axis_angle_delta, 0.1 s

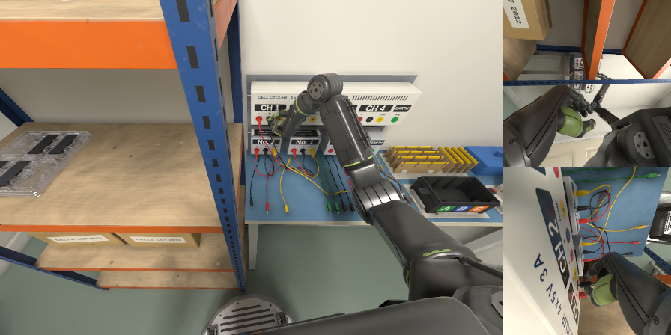R 631 -164 225, 72 60 -34, -31 -16 -94, 0, tips 6 40 121, 15 61 127, 7 45 63, -10 43 56, -22 42 51. L 71 212 48, -6 -75 66, -96 22 15, 10, tips 15 -34 125, 21 -59 126, 4 -59 126, -13 -60 122, -28 -62 109. Base. Head -9 49. Camera 98 -12 610, 65 -10 -75, -15 -99 0

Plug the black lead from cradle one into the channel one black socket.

right position: -0.2 -0.1 0.1; rotation: 0.20 -0.98 0.04 0.2; gripper: 0.1; thumb: 0.0 -0.2 0.0; index: 0.0 0.3 -0.1; middle: 0.0 0.0 0.0; ring: -0.1 0.0 0.1; little: 0.0 0.0 0.0
left position: 0.0 0.0 0.0; gripper: 1.0; thumb: 0.0 0.0 0.0; middle: 0.0 0.0 0.0; ring: 0.0 0.0 0.0; little: 0.0 0.0 0.0
base: 0.0 0.0 0.0
